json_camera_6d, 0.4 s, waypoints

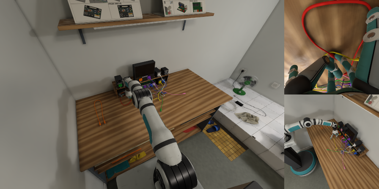R -110 46 1156, 9 64 77, 57 -66 48, 27, tips 0 28 100, 111 -37 130, 10 15 147, -12 14 146, -112 -36 130. Base. Camera 835, 0 -73 -68
{"arm": {"position": [-0.110, 0.046, 1.156], "rotation": [-0.814, -0.396, 0.425, 0.574, -0.662, 0.482], "gripper": 0.027, "thumb": [0.000, 0.028, 0.100], "index": [0.111, -0.037, 0.130], "middle": [0.010, 0.015, 0.147], "ring": [-0.012, 0.014, 0.146], "little": [-0.112, -0.036, 0.130]}, "base": [0.000, 0.000, 0.000]}

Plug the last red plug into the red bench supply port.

{"arm": {"position": [-0.105, 0.043, 1.155], "rotation": [-0.813, -0.398, 0.425, 0.576, -0.661, 0.481], "gripper": 0.012, "thumb": [0.000, 0.028, 0.100], "index": [0.111, -0.037, 0.130], "middle": [0.000, 0.012, 0.143], "ring": [-0.003, 0.013, 0.144], "little": [-0.112, -0.036, 0.129]}, "base": [0.000, 0.000, 0.000]}
